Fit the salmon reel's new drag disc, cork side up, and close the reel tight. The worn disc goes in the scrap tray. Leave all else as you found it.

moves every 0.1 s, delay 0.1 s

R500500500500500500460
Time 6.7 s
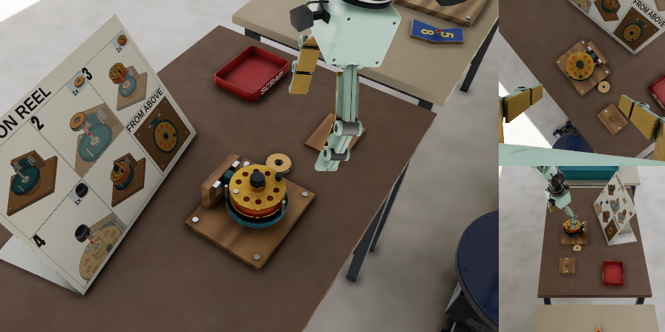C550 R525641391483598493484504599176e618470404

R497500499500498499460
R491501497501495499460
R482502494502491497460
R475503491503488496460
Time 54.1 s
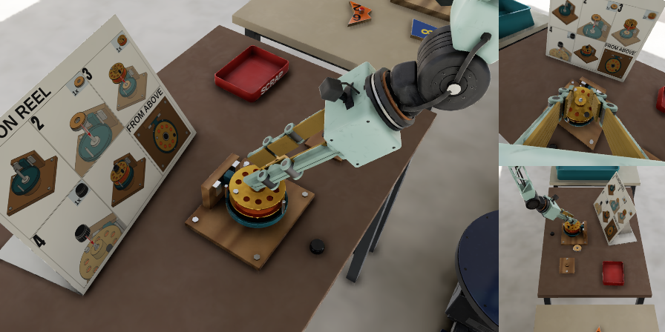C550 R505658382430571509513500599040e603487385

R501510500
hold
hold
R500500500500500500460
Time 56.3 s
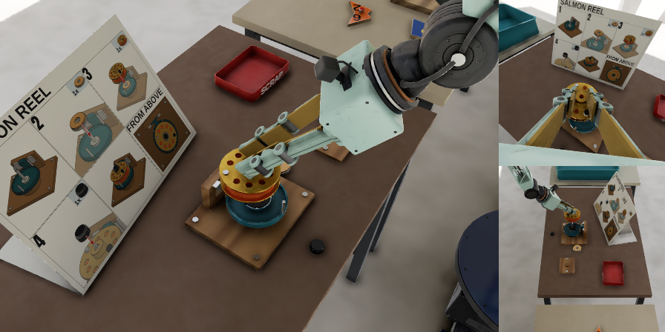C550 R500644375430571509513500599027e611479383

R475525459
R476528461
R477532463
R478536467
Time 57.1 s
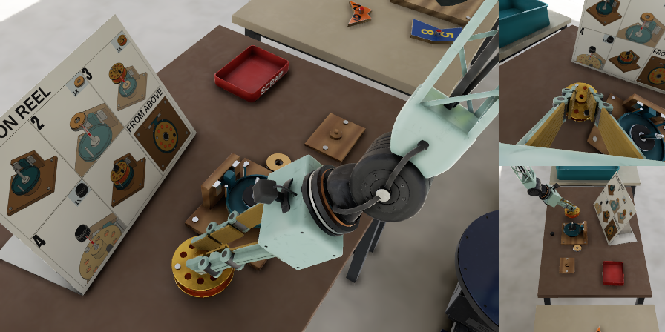C550 R482669346430571510514499599027e595507361

R499517498
R501508501
hold
hold
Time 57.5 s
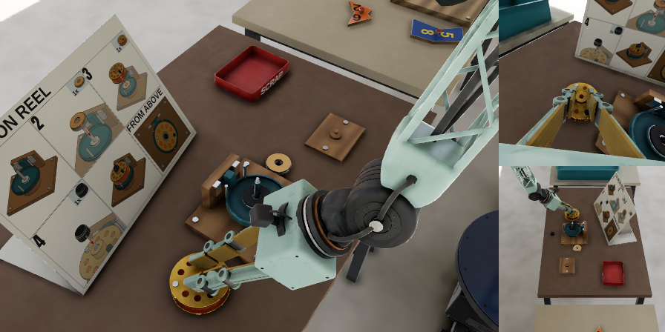C550 R481677344429570509513500599027e591513359

hold
R499500500500500500514
hold
R500500500
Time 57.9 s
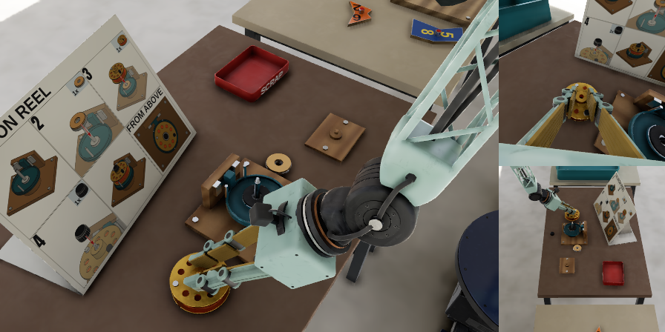C550 R481677344429570509513500599027e591513359

hold
hold
hold
R500499500
R500489500
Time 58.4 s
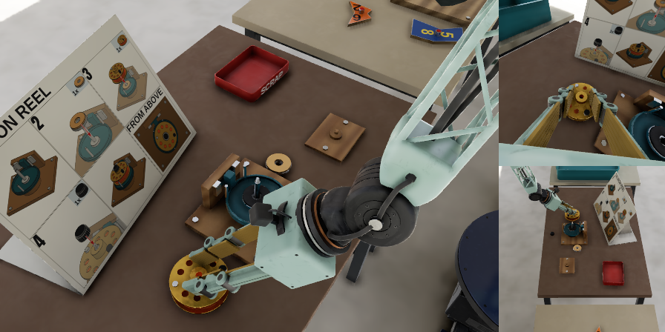C550 R481677344429570509513500599041e591513359

R501477501500501500500
R507464509
R513459520500502499525
R520462533500502499500
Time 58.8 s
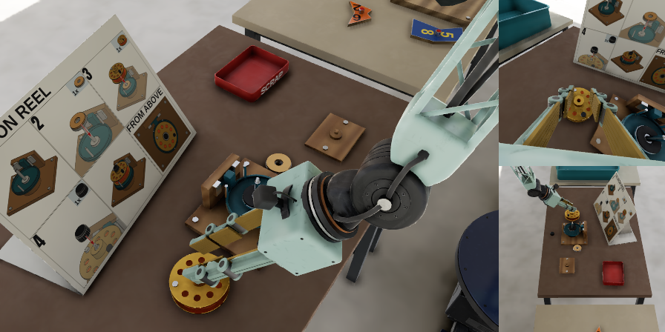C550 R482666346429570509514501599041e595506361

R525470540500502499500
R528480546500503499500
R530485548
R530492549501503499500
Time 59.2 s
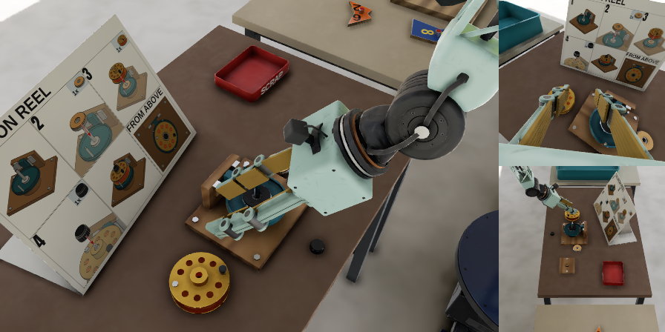C550 R493654363430570511516502599066e603491371

R529499548501503499500
R523508537
R515516525501502499500
R507522513
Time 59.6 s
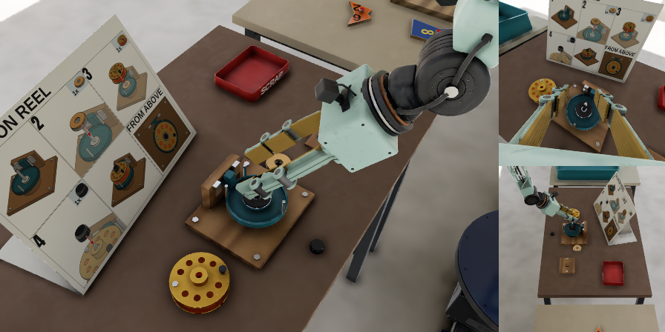C550 R504654380430570512518502598066e605485382

R503523505501502499500
R501516501
hold
hold
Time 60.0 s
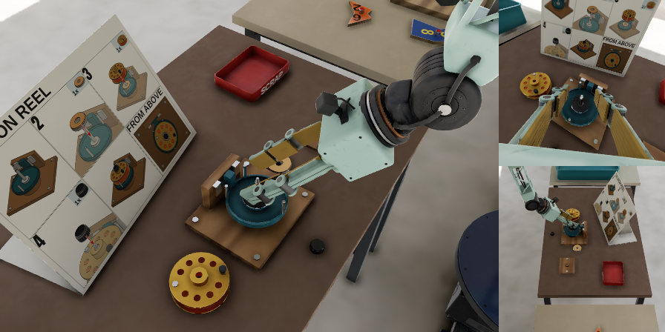C550 R505662382431571513520501598066e601490381

hold
R500507500
R500514500
R500519500
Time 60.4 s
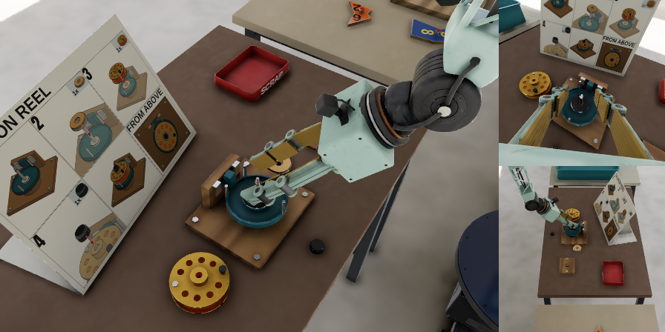C550 R505664382431571514520501598066e599492381

R500517500
R500514500
R500514500
R500509500
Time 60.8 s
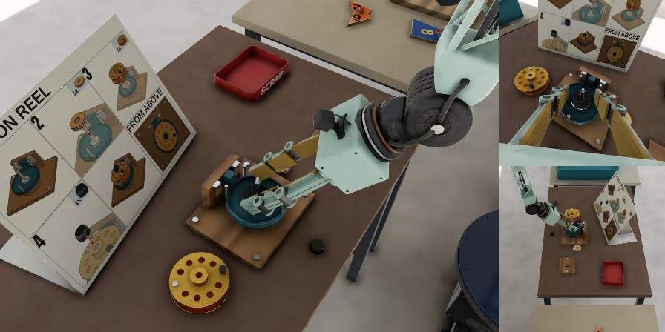C550 R505670382431571514520500598066e596496380

hold
hold
R500500500500500499460
R500500500500500499460
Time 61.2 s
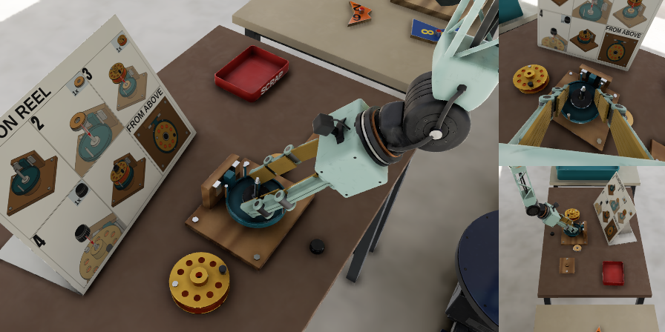C550 R505672382431571514520501598066e594498379

R500499500500500500460
R500500500500500500460
R500500500500500500460
R500500500500500500490
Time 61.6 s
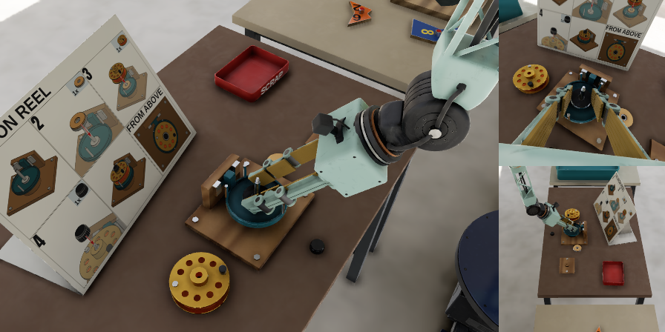C550 R505672382431571514520500598049e595498379

R500500500500500500490
R500500500500500500490
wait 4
R500490500
R500479500
R500469500
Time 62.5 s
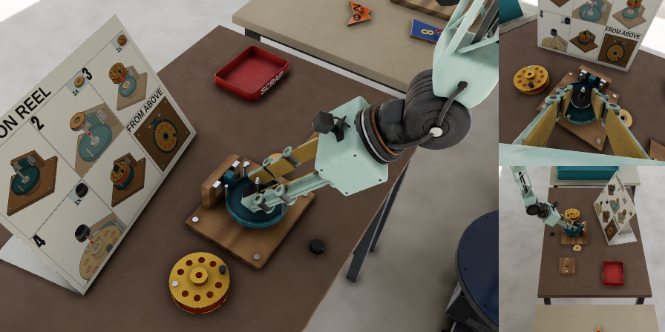C550 R505669382431571514520500598048e595497380

R500468500
R500467501
R500467503500501500500
R500471515501503500500
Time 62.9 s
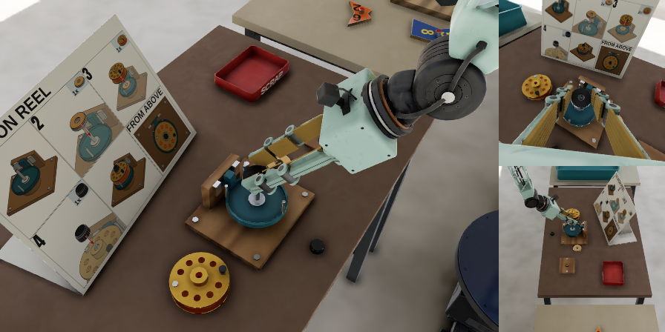C550 R505656382431571514520500598048e603487382

R499477528501504500500
R499486543500505500500
R499493553500506500500
R499499559500507501500
